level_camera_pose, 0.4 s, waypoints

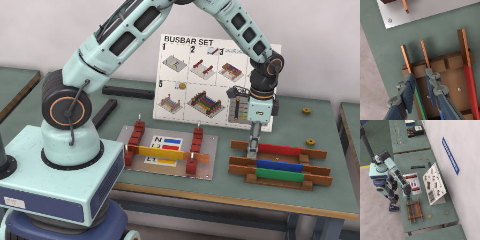R 236 763 1020, -1 100 0, 15 0 99, 22. Base. Camera 860, 2 55 84, 100 -3 0
R559691505499600500515500599022 B500500500

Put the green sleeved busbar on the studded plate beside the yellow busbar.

R580694497500600500515500599022
